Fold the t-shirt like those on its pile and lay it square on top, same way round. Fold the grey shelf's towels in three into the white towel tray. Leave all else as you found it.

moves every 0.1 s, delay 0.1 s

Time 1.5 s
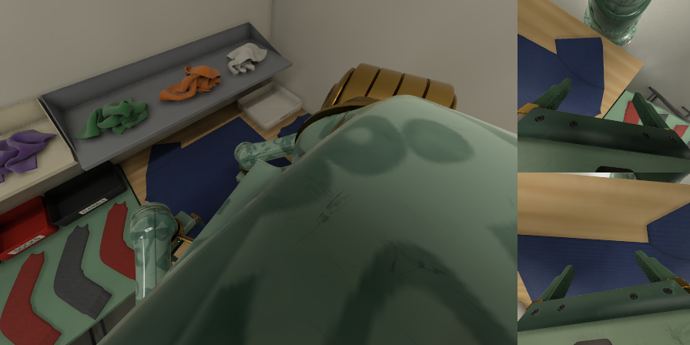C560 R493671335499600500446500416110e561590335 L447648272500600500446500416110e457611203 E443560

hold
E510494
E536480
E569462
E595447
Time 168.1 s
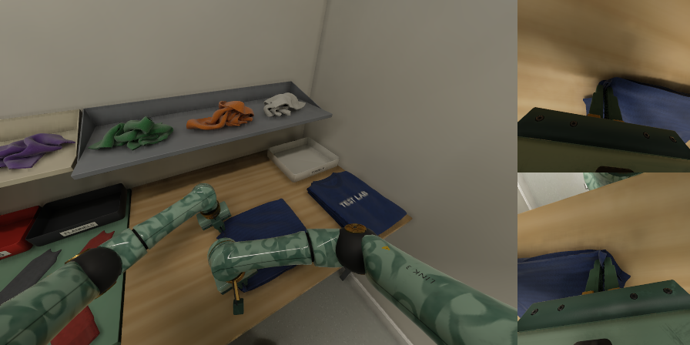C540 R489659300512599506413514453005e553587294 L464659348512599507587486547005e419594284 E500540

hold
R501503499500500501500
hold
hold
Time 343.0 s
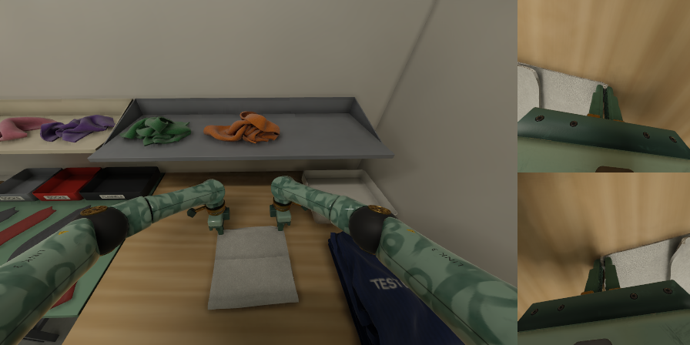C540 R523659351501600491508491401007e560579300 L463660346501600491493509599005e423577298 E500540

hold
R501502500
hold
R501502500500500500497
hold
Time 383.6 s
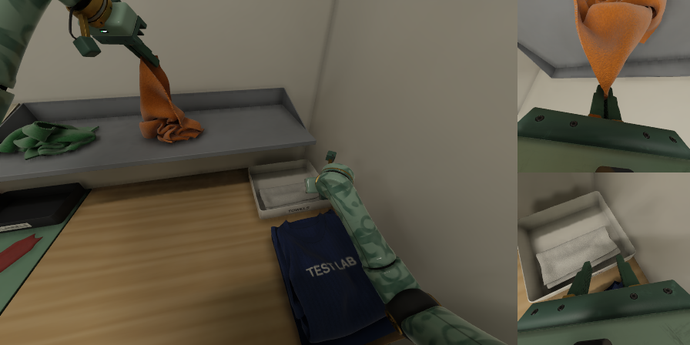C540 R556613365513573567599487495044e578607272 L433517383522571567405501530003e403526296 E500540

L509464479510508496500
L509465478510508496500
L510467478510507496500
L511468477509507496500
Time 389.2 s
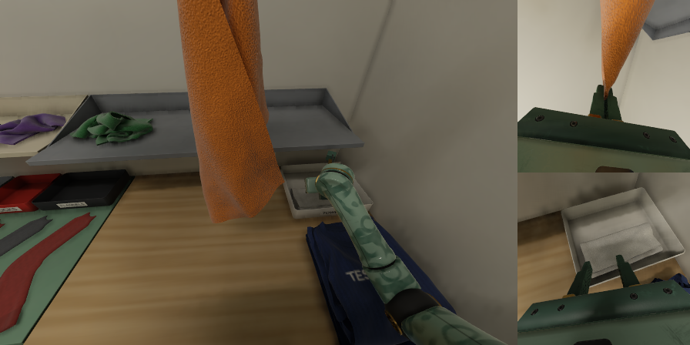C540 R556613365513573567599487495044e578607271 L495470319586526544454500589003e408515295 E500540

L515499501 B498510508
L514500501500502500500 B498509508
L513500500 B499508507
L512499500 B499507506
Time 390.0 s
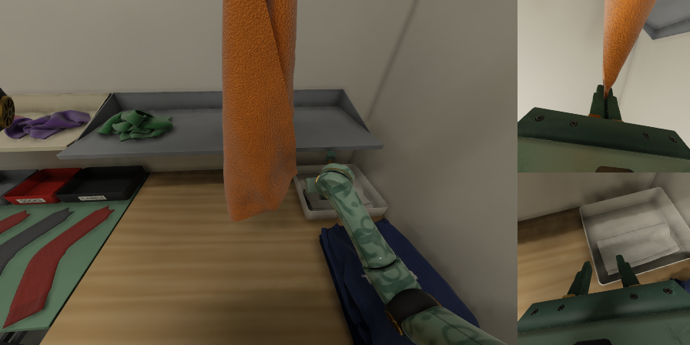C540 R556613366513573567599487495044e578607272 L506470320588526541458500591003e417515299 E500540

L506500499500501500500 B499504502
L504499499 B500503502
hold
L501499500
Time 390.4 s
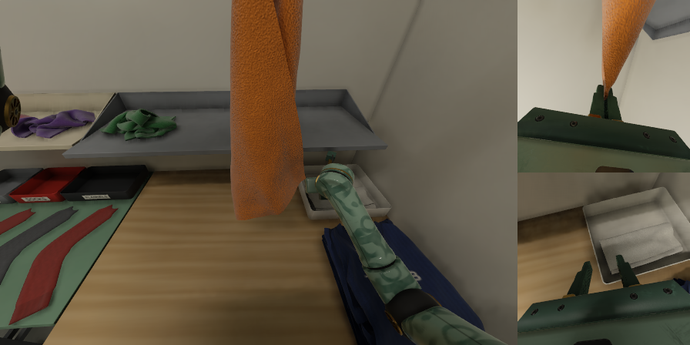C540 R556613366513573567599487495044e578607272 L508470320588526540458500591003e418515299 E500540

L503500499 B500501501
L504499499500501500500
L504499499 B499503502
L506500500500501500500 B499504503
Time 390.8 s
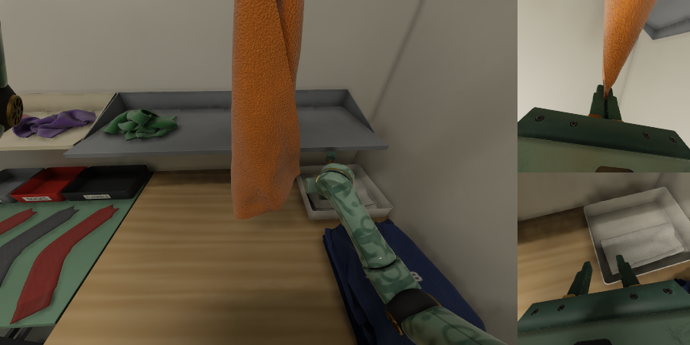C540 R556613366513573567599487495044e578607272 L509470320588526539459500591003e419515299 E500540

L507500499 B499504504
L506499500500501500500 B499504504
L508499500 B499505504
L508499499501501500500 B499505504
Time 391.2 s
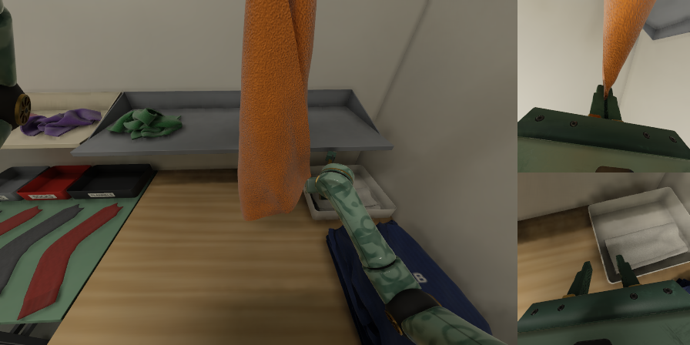C540 R556613366513573567599487495044e578607272 L512470320589526538460501592003e421514300 E500540

L507499499 B499505504
L506500500500501500500 B499504504
L505500500 B500503503
L505500500 B500503502
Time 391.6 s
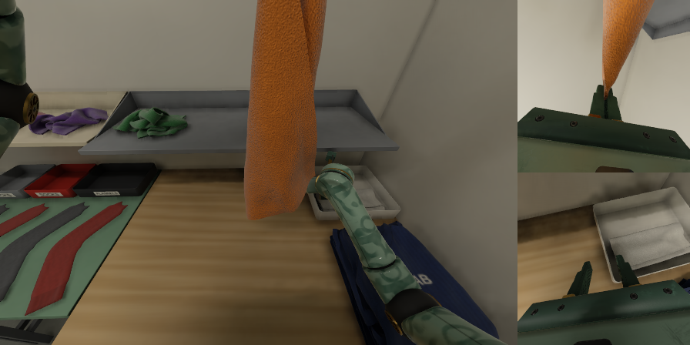C540 R556613366513573567599487495044e578607272 L515470321589526538461500592003e424514300 E500540

B500502502
L501499499
hold
hold
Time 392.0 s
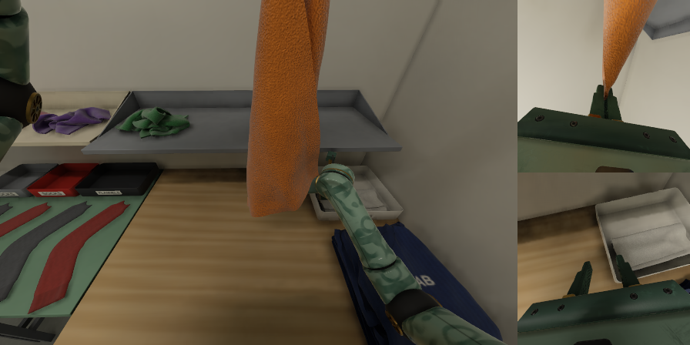C540 R556613366513573567599487495044e578607272 L516470321589526538461500592003e424514300 E500540

hold
L500500499500501500500
hold
hold
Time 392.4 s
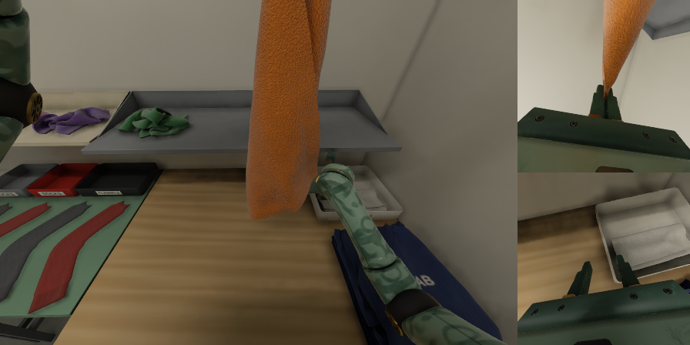C540 R556613366513573567599487495044e578607272 L516470321589526537461500592003e424514300 E500540

hold
hold
hold
hold
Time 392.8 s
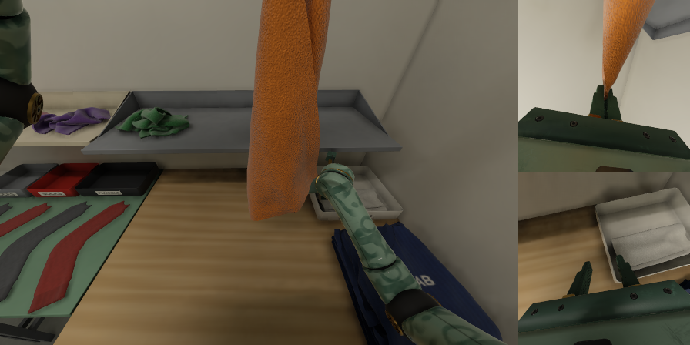C540 R556613366513573567599487495044e578607272 L516470321589526537462500592003e424514300 E500540

hold
hold
hold
hold
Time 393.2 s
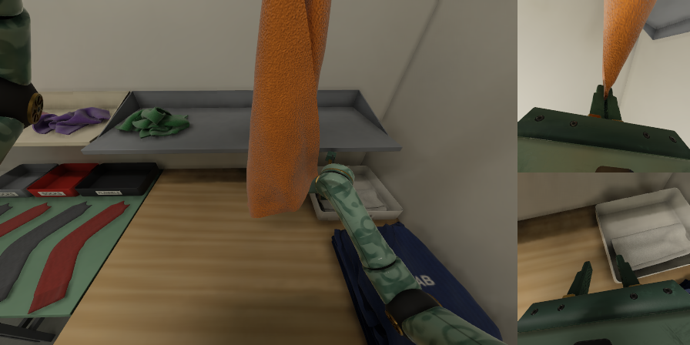C540 R556613366513573567599487495044e578607272 L516470321589526537462500592003e424514300 E500540

hold
hold
R500500500500500500500
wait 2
R500499499
hold
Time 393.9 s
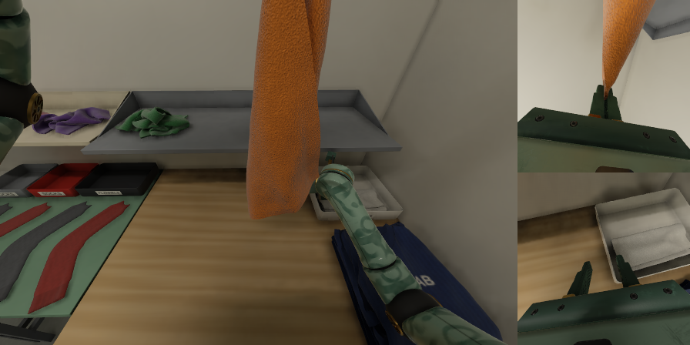C540 R556613366513573567599487495044e578607272 L516470321589526537462500592003e424514300 E500540

hold
hold
hold
hold
hold
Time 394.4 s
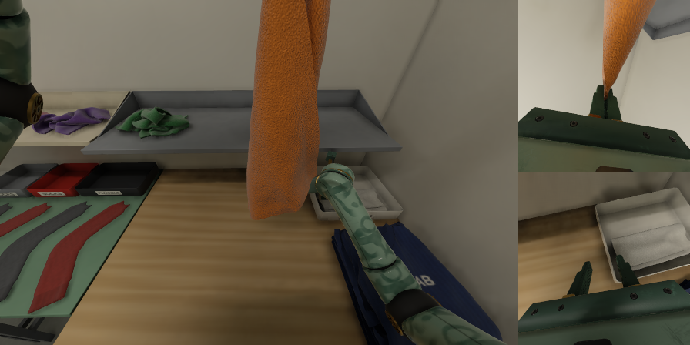C540 R556613366513573567599487495044e578607272 L516470321589526537462500592003e424514300 E500540

R500500498 L500500499
R500501486 L500504500
R501502474 L500510501
R501502468500501502500 L500513501
R501502467500502505500 L500515502
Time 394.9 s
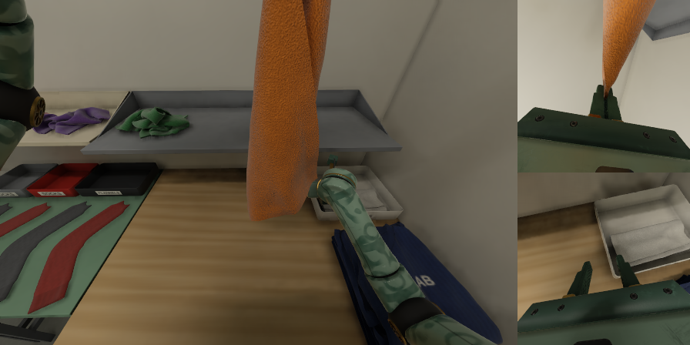C540 R556613360513573567599487495044e579609267 L516472321589526537462500592003e424515301 E500540

R502500472499504510500 L500515502
R502498478499506514500 L500514502
R502497481499507516500e489509483 L500513502
R503495483499507516500 L500512502
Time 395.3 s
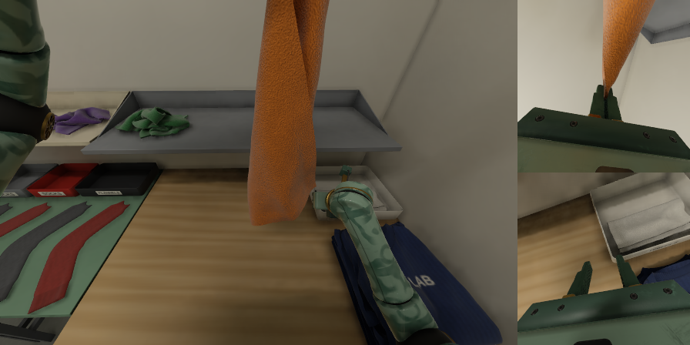C540 R557613348507575566599500490044e578614258 L517479322589526537462500592003e422520302 E500540

R505493485499507516500 L500511501
R506492486499507516500 L500510501500501500500
R506491487499506516500 L501510501
R506490488499506516500 L501510501
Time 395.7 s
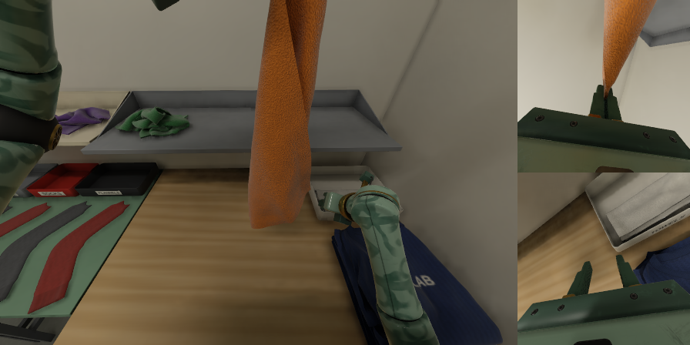C540 R559611342497576565596521481044e574616252 L517483323589526537462500592003e421525303 E500540

R507490490499507516500e489502497 L500510501
R507489491499507516500e489501499 L500509501
R506488492499506516500e492500500 L500509501
R507488492499506516500e496500501 L500509501
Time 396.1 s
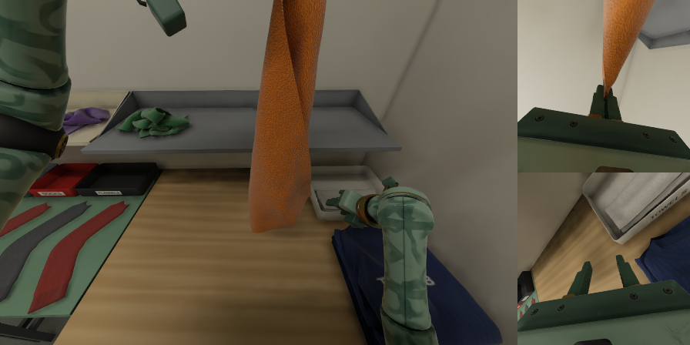C540 R562606337483574565584545470044e571617250 L517488324590526536462500593003e420528303 E500540

R507488493499507516500e498500502 L501509501
R505488494499507516500e499500502 L501508501500501500500
R504488495499507516500e500499501 L500508500
R504488494499506515500e502499501 L500509500
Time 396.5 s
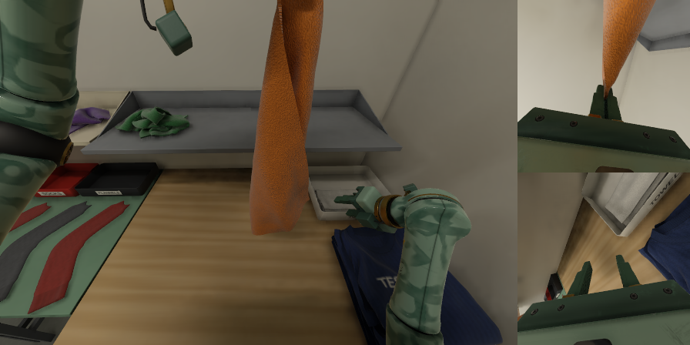C540 R564601334472569566567563462044e569617250 L517492324590526536463500593003e419531304 E500540

R503489494497506515500 L500509500
R502491495494506514500 L501508501
R501492495492506513500 L501508501
R501492494490506513500 L500508501
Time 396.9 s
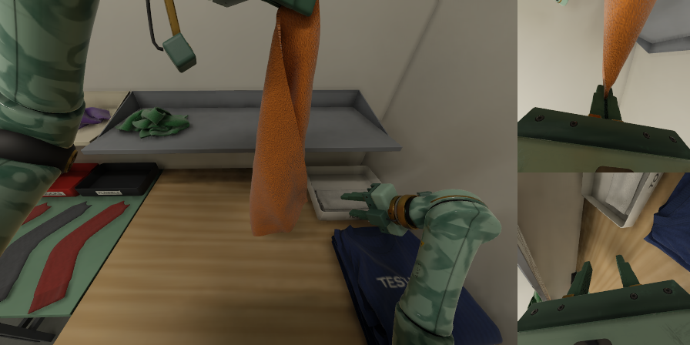C540 R566597332463565566548574453044e572617251 L517496325590526536463500593003e419535304 E500540

R501491493489505513500 L500508501
R501491493490505513500e528491503 L500508501500501501500
R501491494490505513500e525492503 L500509501
R501491495490505513500e525491502 L500508501
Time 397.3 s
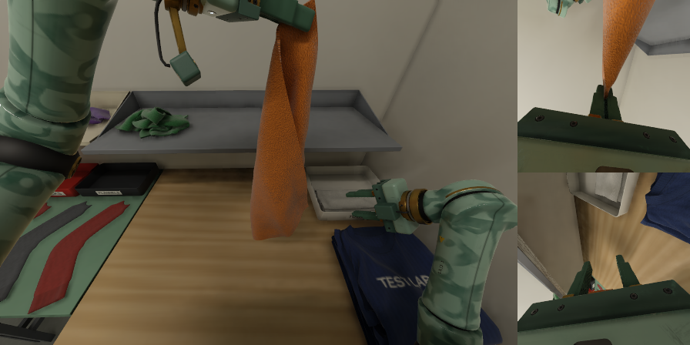C540 R566593329455567559529573439044e584614253 L517500325590526535464500593003e418538304 E500540

R501490495489505513500e525490501 L500508501
R500490494489505513500 L500508500
R500490494490505513500 L500508500
R500491495490505513500 L500507500
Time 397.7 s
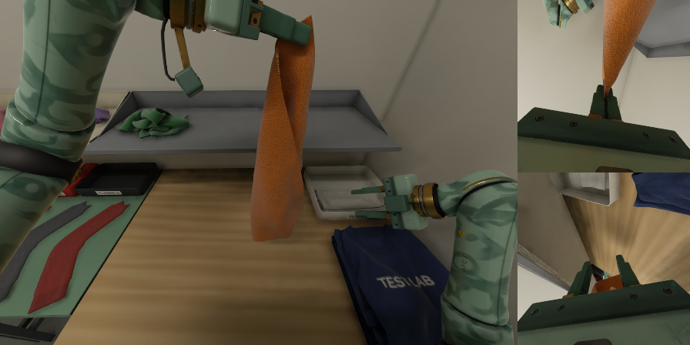C540 R566590327447567552511566426044e594610253 L517504326590527535464500593003e417541304 E500540

R500490496490505513500 L501507501
R500490496490505513500 L501507501
R500490496490505513500 L500507500
R500490496490505512500e509495499 L499507500
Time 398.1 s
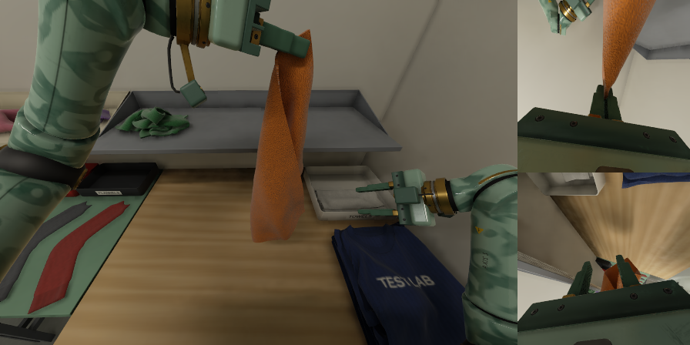C540 R566585325438563546493554416044e602606253 L518507327590526535464500593003e417543304 E500540

R500489496490506512500e507495500 L500507500
R500489496490506513500 L500506501
R500490497490505513500 L500506501500501501500
R500490497490505513500 L500506500
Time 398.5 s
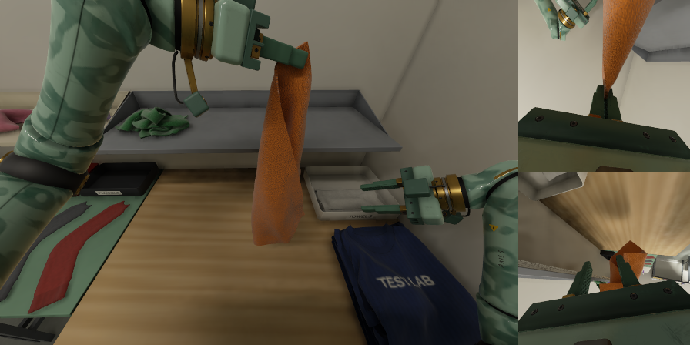C540 R566581324430558543477538411044e606604252 L517510327590527535464500593003e417546303 E500540

R499489498490505513500 L500507500
R499489498490505513500 L500506500
R499489498490505513500e503498499 L500506500
R500489499490505512500e501499500 L500506500
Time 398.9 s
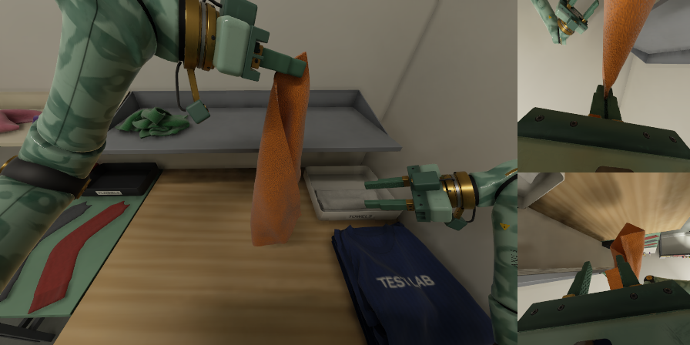C540 R566577323423550540464518408044e609602251 L518513327590527534464499593003e416548303 E500540

R499491499492504510500 L500504500e502507500
R499494499494503507500 L500502500
R500497499497501504500 L500501500
hold
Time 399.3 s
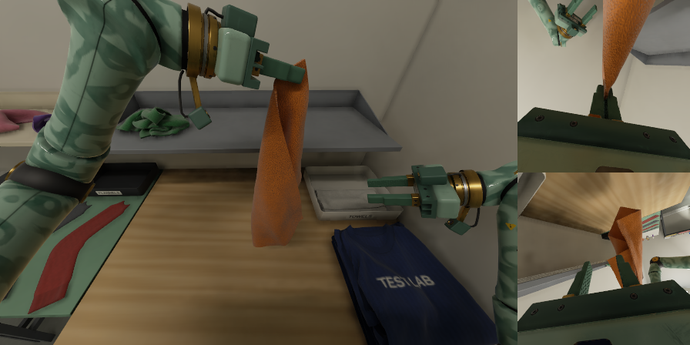C540 R566573322418543539457501410044e609602251 L518515328590527534464499593003e417550303 E500540

hold
hold
hold
hold
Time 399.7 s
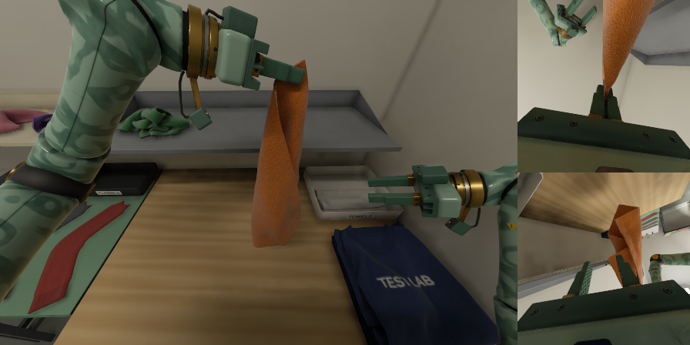C540 R566573322418542538457500410044e609601251 L518515328590527534464499593003e417551303 E500540

R499499499
hold
hold
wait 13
R499499501500498500500 L500500498499504500500
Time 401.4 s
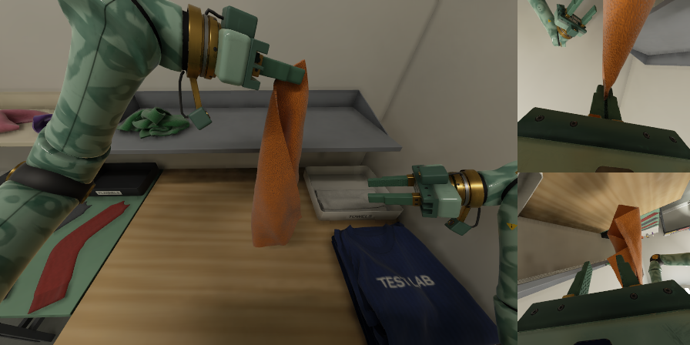C540 R566573322418542538457500410044e609601251 L518515328590527534464499593003e417551303 E500540

R499498502500495500500 L499500497499508500500
R498496503500493500500 L499499496500511500500
R498495503500492501500 L498499495500512500500
R497496503500491501500 L498499494500513501500
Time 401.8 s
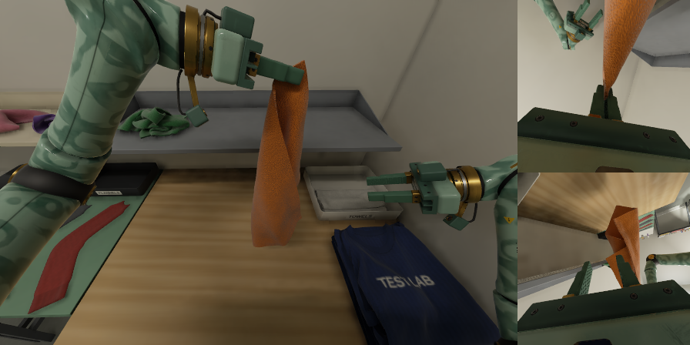C540 R565572323416542533463500407044e611599253 L517515327593528525474500596003e417552303 E500540

R497496503501491500500 L498499494500514501500
R497495503501491500500 L499500495500514500500
R497495503500491501500 L499500495500514500500
R497496503500491501500 L499500495500513501500
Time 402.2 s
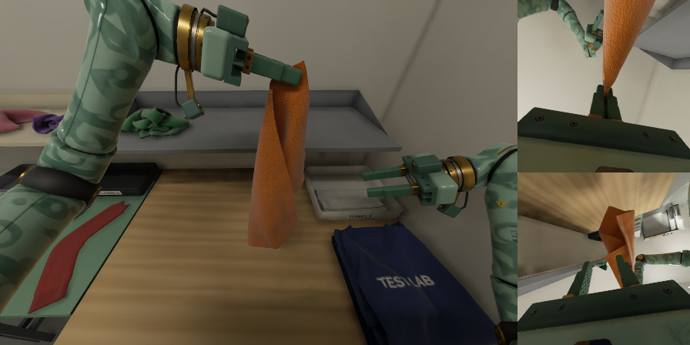C540 R564570325412541522476500403044e613595258 L517515325596528506493500600003e419553303 E500540

R497496503500490501500 L499499494500513501500
R496497503500490500500 L499499494501514501500
R495497503500491500500 L499500494501514501500
R495497502500491500500 L499500494500513502500
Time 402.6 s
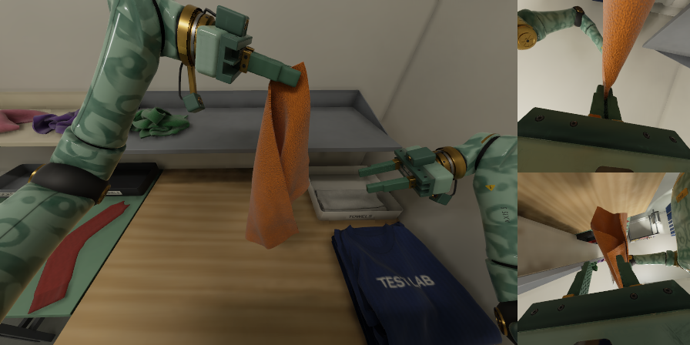C540 R563569326409541508491500400044e614590264 L516515323595530487513500599003e423552305 E500540

R494496502500491500500 L500499494500513502500
R494496502500491500500 L500499494501514502500
R494497503500492500500 L499500494501514501500
R493497503501492500500 L499500494501513501500
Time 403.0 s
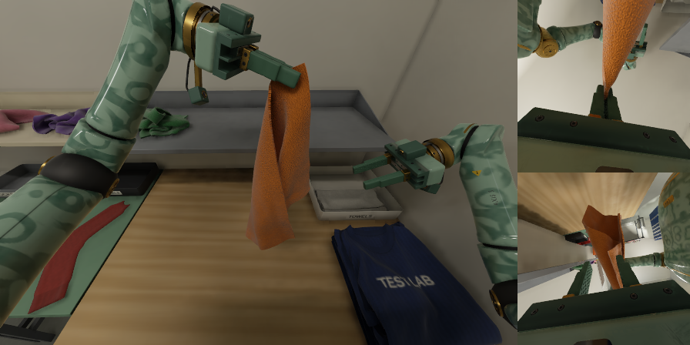C540 R561568327409541497503500400044e614586270 L516515321590532471530500595003e427549306 E500540

R492497502501491500500 L499499494500512502500
R493498501500492500500e501489510 L499499496500510502500
R495499501500495500500e507486504 L499499497501508501500
Re507490500
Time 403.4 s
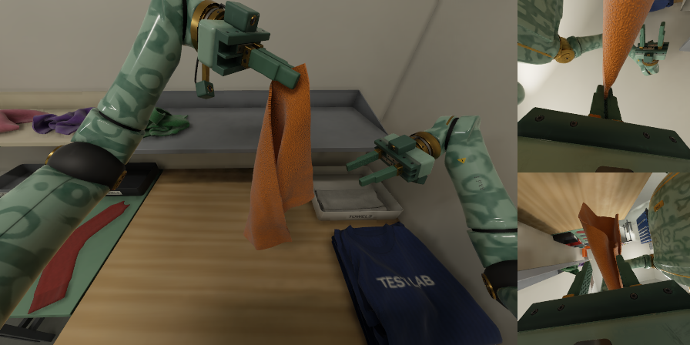C540 R557567329410541485517500401044e613581275 L516515319582534454549500587003e432545307 E500540

R500499499500500500500 L500499498500501500500
hold
hold
hold
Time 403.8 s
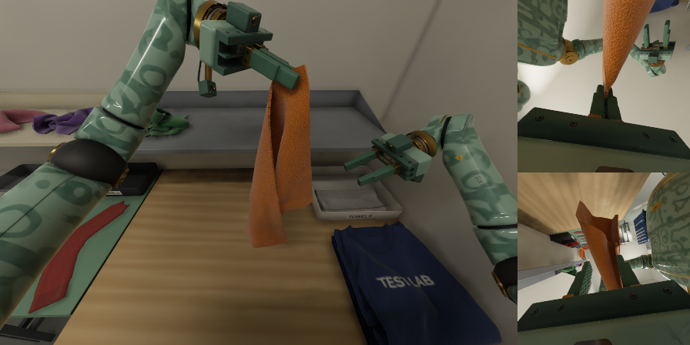C540 R557567329410541483518500402044e615579275 L516515318580534451552500585003e433544307 E500540

hold
hold
hold
hold
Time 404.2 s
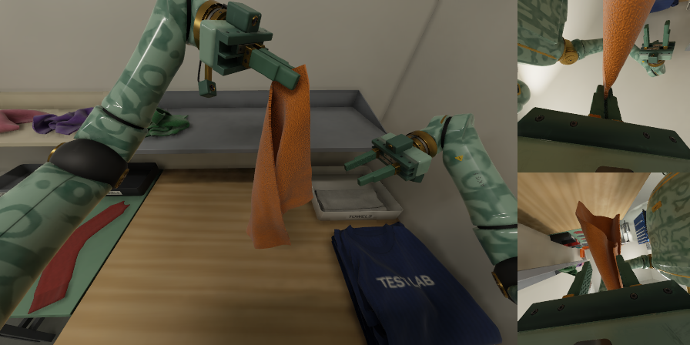C540 R557567329410541483518500402044e615579275 L516515318580534451552500585003e433544307 E500540

hold
hold
hold
hold
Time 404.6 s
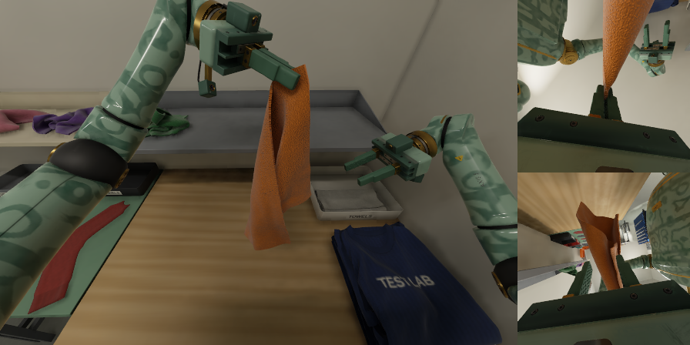C540 R557567329410541483518500402044e615579275 L516515318580534451552500585003e433545307 E500540

hold
hold
hold
hold
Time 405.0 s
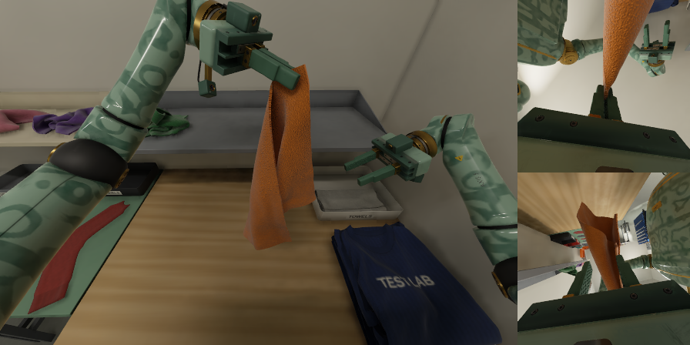C540 R557567329410541483518500402044e615579275 L516515318580534451552500585003e433545307 E500540

hold
hold
hold
hold
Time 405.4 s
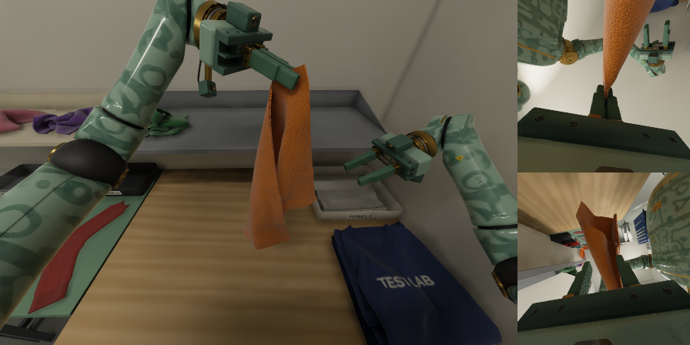C540 R557567329410541483518500402044e615579275 L516515318580534451552500585003e433545307 E500540

hold
hold
hold
hold
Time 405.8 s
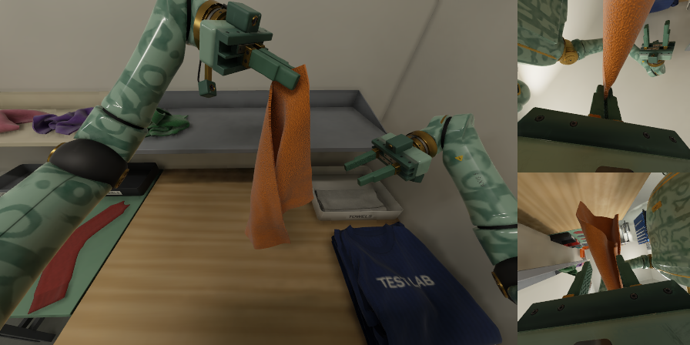C540 R557567329410541483518500402044e615579275 L516515318580534451552500585003e433545307 E500540

hold
hold
R499500499500500500496
R493500495500499502500
R487502490499499503500
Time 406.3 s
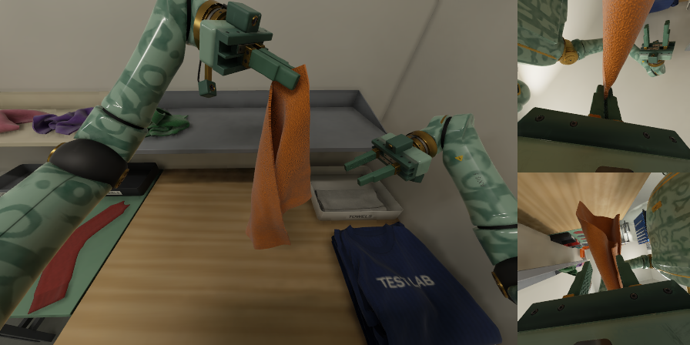C540 R557567329410541483518500402040e615579275 L516515318580534451552500585003e433544307 E500540

R481503486499499504500
R478504484499499506500
R476504483499498506500
R476505483499498506500
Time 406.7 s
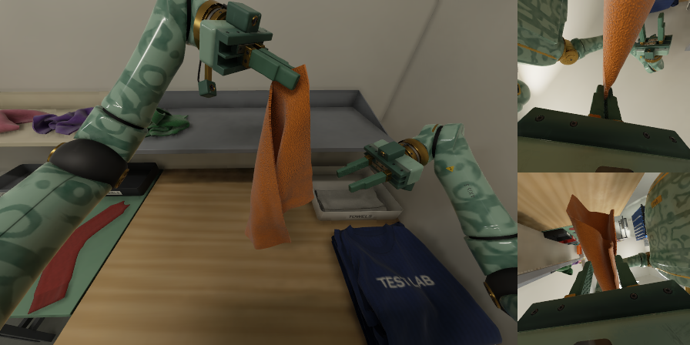C540 R549568324408535481520500402040e613585272 L516515318580534451552500585003e433544307 E500540

R481504486499499505500
R487502490499499504500
R494500495
hold
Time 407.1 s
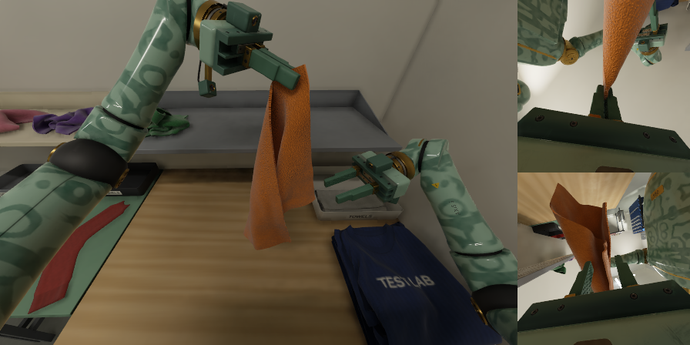C540 R541570318406528479522500402040e609592269 L516515318580534451552500585003e433544307 E500540

hold
hold
R500500499
hold
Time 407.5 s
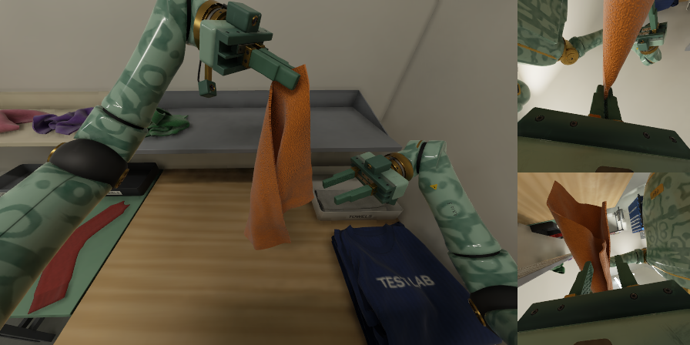C540 R541570318406527479522500402040e609592269 L516515318580534451552500585003e433544307 E500540

hold
hold
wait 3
R496500499
R492502498
